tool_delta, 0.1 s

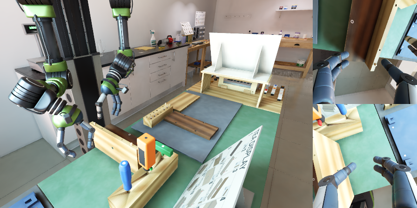R -261 389 427, 31 90 -32, -78 5 -62, 39, tips 0 -29 145, 12 28 146, -12 28 146. L -214 363 615, -14 94 -31, -42 -34 -84, 76, tips 0 48 146, 12 -45 148, -12 -46 148. Base. Camera 534, -1 46 89, 100 1 0

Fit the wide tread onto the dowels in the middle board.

R500499500500500500501t500500500i500500500m500500500 L543452497506499504542t500521499i500477499m500477499 B500500500
